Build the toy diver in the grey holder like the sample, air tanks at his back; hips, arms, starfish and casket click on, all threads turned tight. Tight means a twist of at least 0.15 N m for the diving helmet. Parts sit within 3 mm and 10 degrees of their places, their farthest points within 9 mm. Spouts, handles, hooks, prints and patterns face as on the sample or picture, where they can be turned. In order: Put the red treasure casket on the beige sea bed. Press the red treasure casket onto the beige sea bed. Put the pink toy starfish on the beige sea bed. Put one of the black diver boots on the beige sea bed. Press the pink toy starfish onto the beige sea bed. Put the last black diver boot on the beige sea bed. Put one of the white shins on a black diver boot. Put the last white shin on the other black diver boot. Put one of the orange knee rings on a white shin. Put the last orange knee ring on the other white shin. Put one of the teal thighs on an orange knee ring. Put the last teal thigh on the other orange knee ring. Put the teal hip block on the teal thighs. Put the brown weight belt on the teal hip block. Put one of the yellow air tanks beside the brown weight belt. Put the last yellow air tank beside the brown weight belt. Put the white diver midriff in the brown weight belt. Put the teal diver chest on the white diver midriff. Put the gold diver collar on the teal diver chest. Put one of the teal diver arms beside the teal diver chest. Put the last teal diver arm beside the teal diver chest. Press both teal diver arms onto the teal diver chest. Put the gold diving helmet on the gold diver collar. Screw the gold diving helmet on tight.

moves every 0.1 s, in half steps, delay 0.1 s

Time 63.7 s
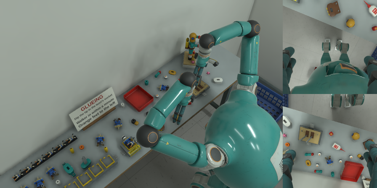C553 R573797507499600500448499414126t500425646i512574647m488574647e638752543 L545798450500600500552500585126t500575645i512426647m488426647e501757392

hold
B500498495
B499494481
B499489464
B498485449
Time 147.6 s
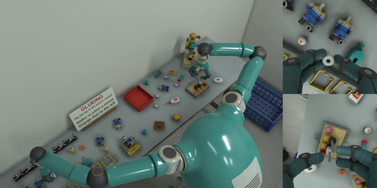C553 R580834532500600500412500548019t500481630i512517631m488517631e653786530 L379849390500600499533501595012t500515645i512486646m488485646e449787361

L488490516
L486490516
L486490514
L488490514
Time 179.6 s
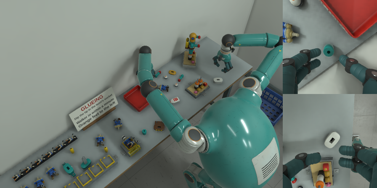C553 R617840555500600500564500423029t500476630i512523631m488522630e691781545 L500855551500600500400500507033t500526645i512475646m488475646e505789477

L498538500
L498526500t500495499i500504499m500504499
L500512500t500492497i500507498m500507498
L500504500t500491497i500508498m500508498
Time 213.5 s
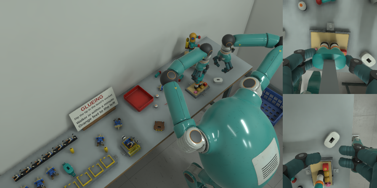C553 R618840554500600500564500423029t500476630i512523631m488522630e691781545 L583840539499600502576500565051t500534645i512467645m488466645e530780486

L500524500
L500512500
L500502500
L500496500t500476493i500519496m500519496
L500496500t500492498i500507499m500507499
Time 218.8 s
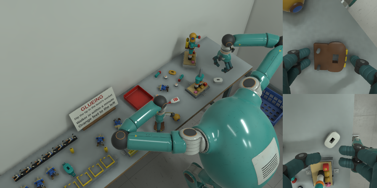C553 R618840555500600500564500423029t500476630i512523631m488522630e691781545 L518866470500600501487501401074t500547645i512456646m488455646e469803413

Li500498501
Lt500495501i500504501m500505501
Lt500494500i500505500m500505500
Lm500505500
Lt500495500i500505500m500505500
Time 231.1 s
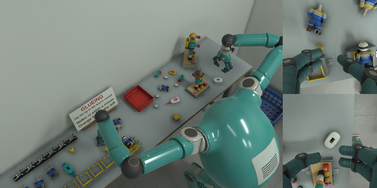C553 R617840555500600500564500423029t500476630i512523631m488522630e691781544 L445846433500600500591500542027t500523645i512478646m488478647e485784370

L486502492
hold
hold
hold
L502508500
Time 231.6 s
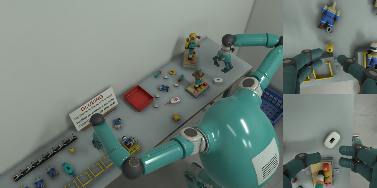C553 R618840555500600500564500423029t500476630i512523631m488522630e691781545 L442847431500600500590500544027t500523645i512478646m488478647e485784369

L502518500
L502534500
L500546502
L500548500
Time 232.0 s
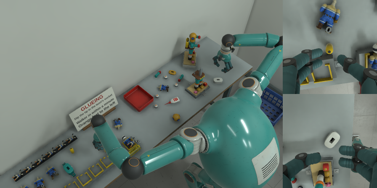C553 R618840555500600500564500423029t500476630i512523631m488522630e691781545 L443852431500600500590500544027t500523645i512478646m488478647e484784370

L500542500t500497500i500503500m500503499
L502532500t500497499i500501500m500504499
L500520500t500497500i500502500m500503499
L500508500t500497499m500503499
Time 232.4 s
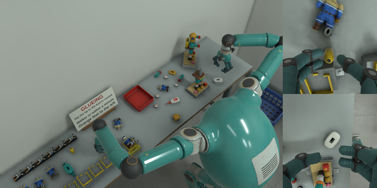C553 R617840555500600500564500423029t500476630i512523631m488522630e691781544 L443860431500600500590500544023t500520645i512480646m488481646e483785371

L500502500t500494498i500504499m500505499
Lt500499500i500501500m500501500
Lt500497500i500503500m500502500
Lt500498502i500503501m500503501
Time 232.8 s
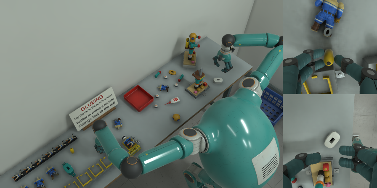C553 R618840555500600500564500423029t500476630i512523631m488522630e691781544 L443861431500600500590500544017t500517645i512482646m488484646e483785371

Lt500497501
Lt500497501i500504501m500504501
Lt500495500i500505500m500505500
Lt500499500i500506500m500501500
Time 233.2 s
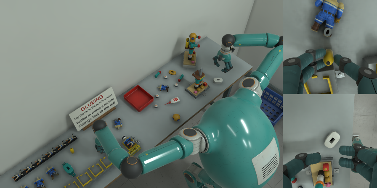C553 R618840555500600500564500423029t500476630i512523631m488522630e691781544 L443861431500600500590500544011t500514646i512485647m488487647e483785371

Lt500497499i500502499m500502499
Lt500493497i500504498m500505498
Lt500489495i500506497m500508497
L500498500t500492497i500505498m500506498
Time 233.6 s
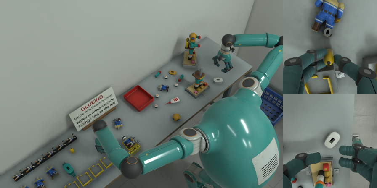C553 R617840555500600500564500423029t500476630i512523631m488522630e691781544 L443861431500600500590500544010t500514646i512486647m488487647e483785371

L500490500t500492497i500506498m500507498
L500478500
L500460500i500507498
L500446500
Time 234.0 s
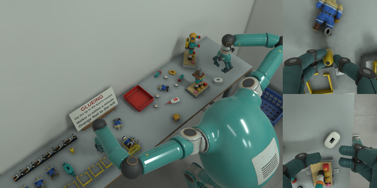C553 R617840555500600500564500423029t500476630i512523631m488522630e691781545 L443857431500600500590500544009t500513645i512486647m488487647e484785370

L500450500m500507497
L500466500t500491496i500507497
L500484500
Lm500507497
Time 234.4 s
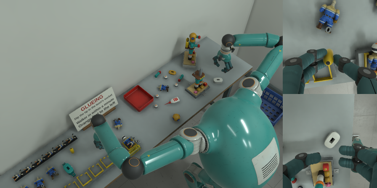C553 R618840555500600500564500423029t500476630i512523631m488522630e691781545 L443848431500600500590500544008t500513645i512487647m488488647e485784369

Lm500508497
L500500500
L502500502i500508497
L510498508t500490496
L522494518
L541490535500498500500
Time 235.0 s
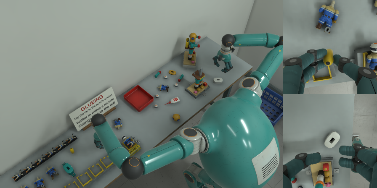C553 R617840555500600500564500423029t500476630i512523631m488522630e691781544 L444848432500600500590500544008t500513645i512487647m488488647e485784370

L561486551m500509497
L577482563500496498500
L585480571
L589480575500496500500
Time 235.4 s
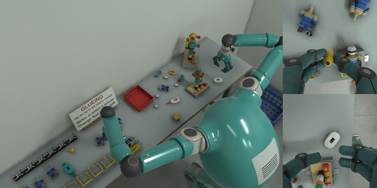C553 R618840555500600500564500423029t500476630i512523631m488522630e691781545 L456845442500600500589500546008t500513645i512487647m488488647e483784372

L591480575500494500500e475500552
L591480575500494498500e473496568
L591478575500496498500e473498576
L591480575500496498500e477494586
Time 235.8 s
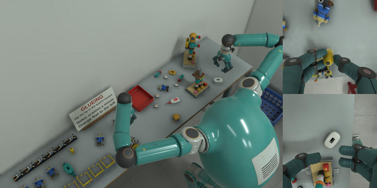C553 R617840555500600500564500423029t500476630i512523631m488522630e691781545 L476840459499600500587501549008t500513645i512487647m488488647e477784384

L589478575500494500500e481492594
L591478575500494500500
L591480575500494498500
L589480575
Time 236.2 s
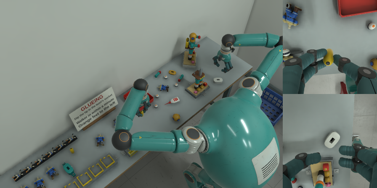C553 R617840555500600500564500423029t500476630i512523631m488522630e691781545 L496835476499600500585501552008t500513645i512487647m488488647e473783406

L589480575500496500500e516482612
L591480575502494500500e526480610
L591478575502494498500e536480607
L589478577500496498500e546480607
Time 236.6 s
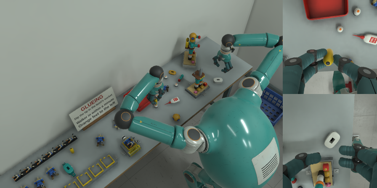C553 R618840555500600500564500423029t500476630i512523631m488522630e691781545 L519830494500600500583500556008t500513645i512487647m488488647e478779437

L589480575500496500500e554482603
L591480575502496500500e561484597
L591480575502496500500e569484591
L589480573502494500500e575484583
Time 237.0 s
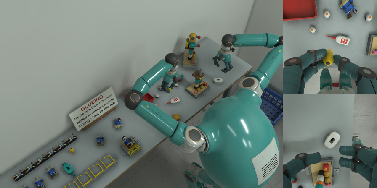C553 R617840555500600500564500423029t500476630i512523631m488522630e691781545 L539826512500600500581500558008t500513645i512487647m488488647e491775459

L583480569e577484571
L569484557500496500500e569486555
L557488545
L545490539502498498500
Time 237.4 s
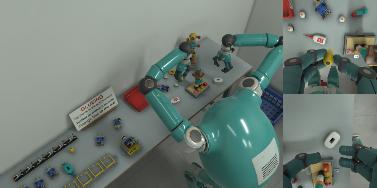C553 R618840555500600500564500423029t500476630i512523631m488522630e691781545 L554822524500600499579501561008t500513645i512487647m488488647e504772470

L541492535502498498500
L538492533502498500500
L540492531
L540494531502498500500
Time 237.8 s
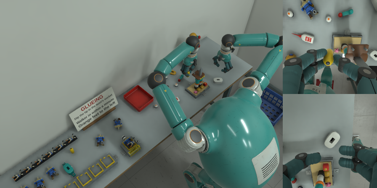C553 R617840555500600500564500423029t500476630i512523631m488522630e691781545 L565820533500600500578500562008t500513645i512487647m488488647e518772479

L540496533
L538500533500496500500
L536504531
L528510524
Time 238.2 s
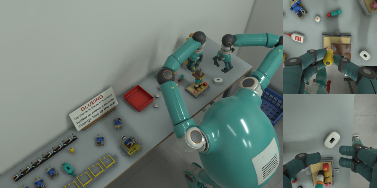C553 R617840555500600500564500423029t500476630i512523631m488522630e691781545 L573819540500600500577500564008t500513645i512487647m488488647e526772483

L518516516502498500500
L508512508
hold
hold
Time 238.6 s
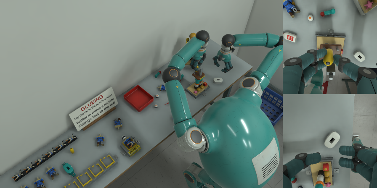C553 R617840555500600500564500423029t500476630i512523631m488522630e691781545 L577822544500600500576500565008t500513645i512487647m488488647e532774485

L508500508498500500500
L516504514496500502500
L518506516
L514506514498500502500
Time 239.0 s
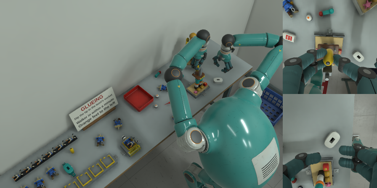C553 R618840555500600500564500423029t500476630i512523631m488522630e691781545 L580823546499600498576501565008t500513645i512487647m488488647e538775487

L508508510
L506512504
L502512502
L500510500
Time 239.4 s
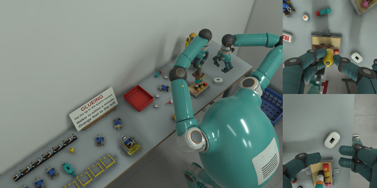C553 R618840555500600500564500423029t500476630i512523631m488522630e691781545 L581824547499600498576502565008t500513645i512487647m488488647e541776487

L500506500
hold
hold
L500504500
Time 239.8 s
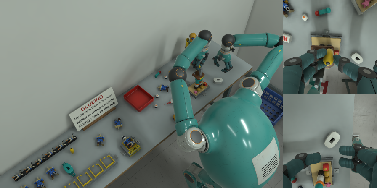C553 R617840555500600500564500423029t500476630i512523631m488522630e691781545 L581826548499600498576502565008t500513645i512487647m488488647e540777488

L500508500
L500508500
L500506500t500493497i500506498m500507497
L500504500t500497499i500502499m500502499
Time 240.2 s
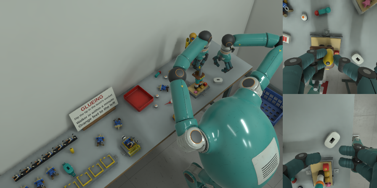C553 R617840555500600500564500423029t500476630i512523631m488522630e691781545 L581827548499600498576502565008t500513645i512487647m488488647e540777488

Lt500501500i500499500m500499500
Lt500502500i500498500m500498500
Lt500503500i500497500m500497500
Lt500504500i500496500m500496500
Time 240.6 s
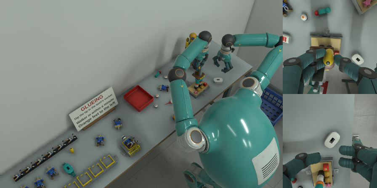C553 R618840555500600500564500423029t500476630i512523631m488522630e691781545 L581827548499600498576502565012t500515646i512485647m488486647e540778488

hold
Li500499500m500497500
hold
hold
L500488500
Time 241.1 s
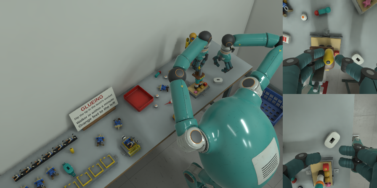C553 R618840555500600500564500423029t500476630i512523631m488522630e691781545 L581827548499600498576502565019t500518646i512482647m488482647e540778488

L500472500
L500448498
L500426498
L500416500502500498500
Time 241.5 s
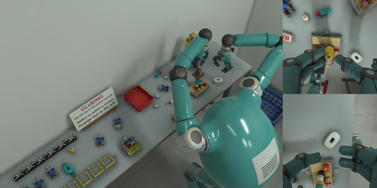C553 R617840555500600500564500423029t500476630i512523631m488522630e691781545 L581821547499600498576502565019t500519646i512482647m488482647e542775487

L502420500
L500440500502500500500
L500464500
L500484500
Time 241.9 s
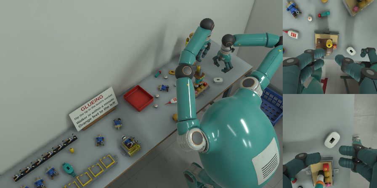C553 R618840555500600500564500423029t500476630i512523631m488522630e691781545 L581804547500600499576501565019t500519646i512482647m488482647e549767484

hold
hold
B500501499
B500506493
B499513482
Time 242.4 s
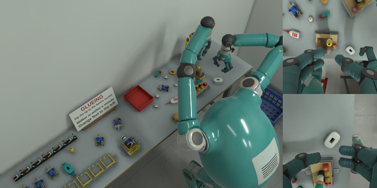C553 R618840555500600500564500423029t500476630i512523631m488522630e692781543 L581803547500600499576501565019t500519646i512482647m488482647e549767484

B499521471
B499525464
B499525465
B499521471
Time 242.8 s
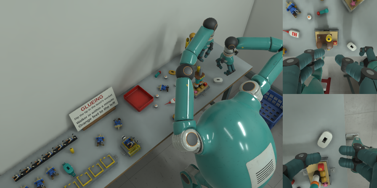C553 R622840547500600500557500418029t500476630i512523631m488522630e695781528 L585802543499600499582501557019t500519646i512482647m488482647e548767483

B499513482
hold
hold
hold
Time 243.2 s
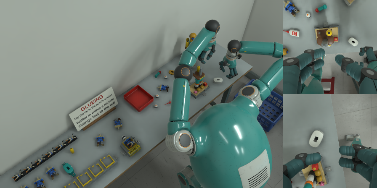C553 R624840543500600500553500415029t500476630i512523631m488522630e695781523 L587802541499600499584501554019t500519646i512482647m488482647e547767483

hold
hold
hold
hold
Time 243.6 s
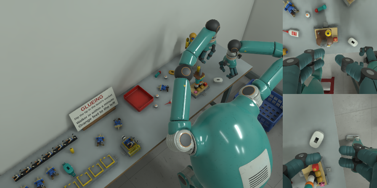C553 R624840543500600500553500415029t500476630i512523631m488522630e696781523 L587803541499600499584501554019t500519646i512482647m488482647e547767483

hold
Rt500496504i500504504m500504504
Rt500483513i500517513m500518513
Rt500463517i500536516m500537517
Rt500455512i500540512m500541513
Ri500535504m500535504
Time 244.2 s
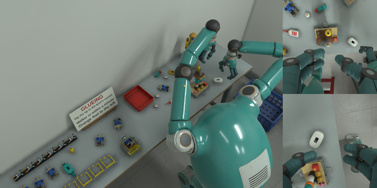C553 R624840543500600500553500415060t500461642i512539643m488538643e695781523 L587803541499600499584501554019t500519646i512482647m488482647e547767483

Rt500480498m500520499
hold
Rt500497499
Rt500502500i500498500m500498500 Lt500502500i500498500m500499500
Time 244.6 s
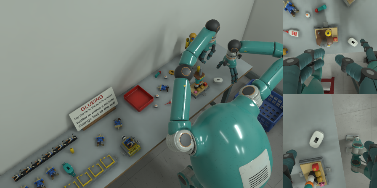C553 R624840543500600500553500415126t500425646i512574647m488574647e696781523 L587803541499600499584501554019t500519646i512482647m488482647e547767483

R498502502500492500500t500512500i500489500m500489500 L492502494t500504500i500496500m500497500
R496506506500482500500t500512500i500489500m500488500 L480504488
R492514510500466500500t500511499i500490499m500489499 L456510477
R488522516498446500500t500507499i500490499m500490499 L435516465500498500500
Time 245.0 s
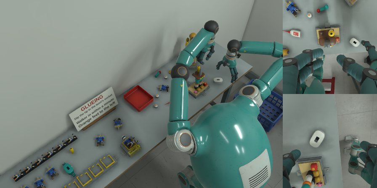C553 R623841545500600500565500424108t500437646i512562647m488562647e695781524 L582804538499600500584501554026t500522646i512479647m488479647e537766483

R482526522498428500500t500506500i500490500m500489500 L415520453
R480530526500418500500t500506500i500489500m500488500 L403522445498498500500
R482528526500422500500t500506500i500488500m500487500 L399522441498498500500
R484526520500430500500t500507500i500489500m500495500 L399524439498498500500
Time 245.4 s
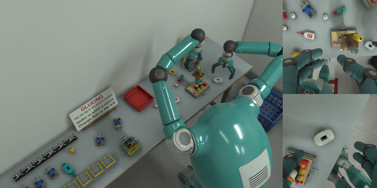C553 R619848550500600500596500471088t500445646i512550647m488549647e691785530 L562808527499600500583500555026t500522646i512478647m488479647e509767477

R488518514500448500500t500507500i500496500m500495500 L399524441498498500500
R494510510500468500500t500508500i500496500m500497500 L399524441498498500500
R496504506500484500500t500502500i500499500m500499500 L399522441e407514431
Rt500501500i500495500m500496500 L397522442498498500500
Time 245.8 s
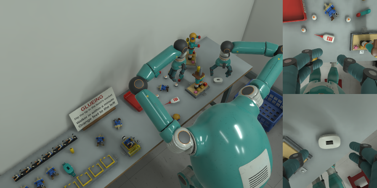C553 R617850552500600500600500499075t500452646i512544647m488544647e689787532 L539814514500600500582500557026t500522646i512478647m488479647e486771464

Rt500502500i500499500m500499500 L397524444
Rt500504500 L399524443500498500500
Rt500503500i500499500m500498500 L399522443500498500500
Rt500507500i500495500m500494500 L399522441e447518405
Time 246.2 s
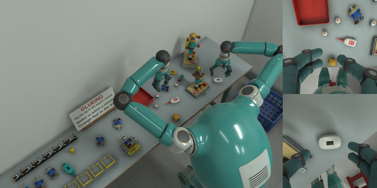C553 R617850552500600500600500499071t500454646i512542647m488543647e689787533 L516819501500600500581500558026t500522646i512478647m488479647e469777445

Rt500502500i500501500m500500501 L399524441498498500500e455518401
Rm500501500 L399524443e463520401
R500500500m500503500 L399522443500498500500e473518402
L397522444500496502500e481514400
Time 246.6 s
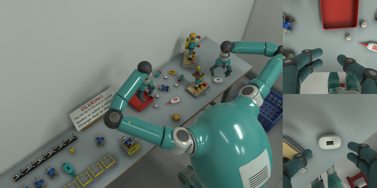C553 R617850552500600500600500499068t500457646i512542647m488542647e689787532 L494824487500600500581500559026t500522646i512478647m488479647e461781422

L397524444
L399524443500498500500
L399522441500498500500
L399522441
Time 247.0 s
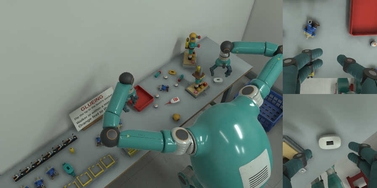C553 R617850552500600500600500499069t500457646i512543647m488543647e689787533 L471829474500600500579500561026t500522646i512478647m488479647e460783402

L397524444500498502500
L397524444
L399522443500498500500
L399522443500496500500
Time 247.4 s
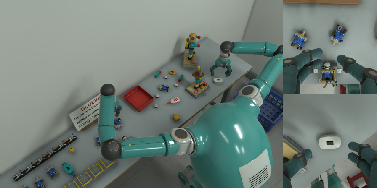C553 R617850552500600500600500499069t500457646i512543647m488543647e689787532 L451834463500600500579500562026t500522646i512478647m488479647e462784391

L399524441
L397524442500498502500
L397524442
L399524443500498502500
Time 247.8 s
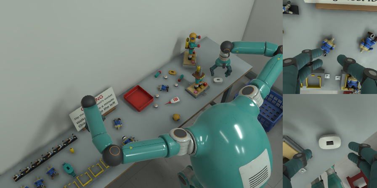C553 R617850552500600500600500499069t500457646i512543647m488543647e689787533 L429839450501600500577500564026t500522646i512478647m488479647e464784385

L399524443
L399524443500498502500
L407522447
L419518455500498502500e488512532
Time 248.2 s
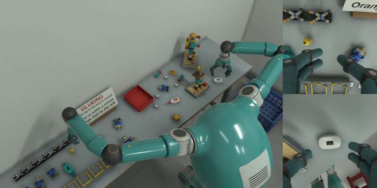C553 R617850552500600500600500499069t500457646i512543647m488543647e689787533 L404845436501600500576500565026t500522646i512478647m488479647e462788388

L442512469e490510530
L464506483e494506522
L484504490
hold
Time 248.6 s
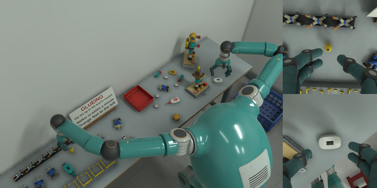C553 R617850552500600500600500499069t500457646i512543647m488543647e689787533 L395847431500600500576500565026t500522646i512478647m488479647e460789393

hold
R500508500 L500508502
R500520500500498500500 L498520502
R500534500500496500500 L498536502
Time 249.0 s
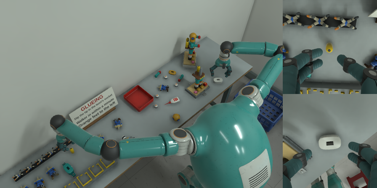C553 R617852552500600500600500499069t500457646i512543647m488543647e689787533 L395848431500600500576500565026t500522646i512478647m488479647e460789393

R500546500500496500500 L500546500
R502548502 L500548500
R502544500500498500500t500503500i500497500m500497500 L500542500t500499500i500501500m500501500
R500532500t500504500 L500530502t500496499i500504499m500504499
